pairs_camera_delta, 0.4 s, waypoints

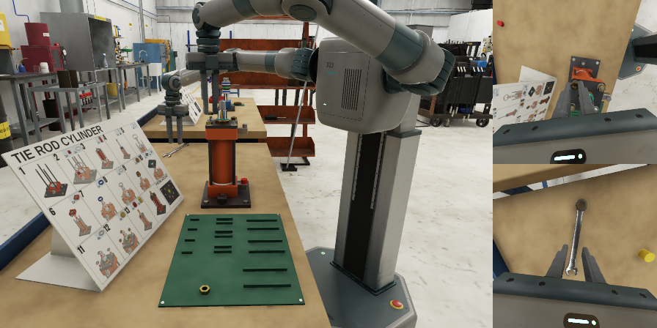R -322 -104 1465, -1 95 32, 96 10 -28, 34. L -109 -164 978, -1 94 33, 95 -10 30, 16. Base. Camera 430, 1 -94 -33

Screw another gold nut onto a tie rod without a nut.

R: position x=+0 y=+0 z=+0 | L: position x=+0 y=+10 z=+3 rotation rx=-0.5 ry=+25.4 rz=+9.2 grip=-16 | base forward=+0 left=+0 turn_left=+0.0
